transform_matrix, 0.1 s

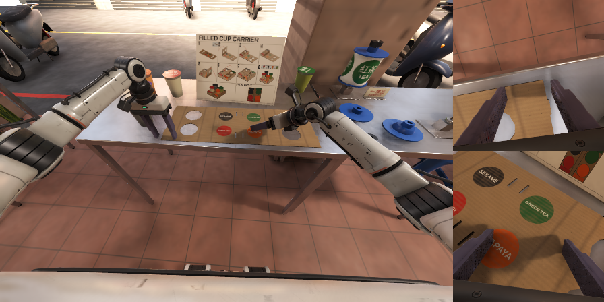R 667 -150 827, 59 39 -71, 51 -86 -4, 108. L 591 268 824, 0 -7 -100, 11 99 -7, 70. Base. Camera 147 2 1265, 64 2 -77, 3 -100 0
right matrix: 0.624 0.513 0.589 0.667 0.339 -0.857 0.387 -0.150 0.704 -0.042 -0.709 0.827; gripper: 0.108
left matrix: -0.994 0.108 0.004 0.591 0.108 0.992 -0.068 0.268 -0.011 -0.067 -0.998 0.824; gripper: 0.070
base: 0.000 0.000 0.000

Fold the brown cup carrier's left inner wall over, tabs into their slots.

right matrix: 0.623 0.513 0.591 0.666 0.339 -0.857 0.388 -0.149 0.705 -0.041 -0.708 0.817
left matrix: -0.994 0.108 0.006 0.591 0.107 0.992 -0.068 0.267 -0.013 -0.067 -0.998 0.816
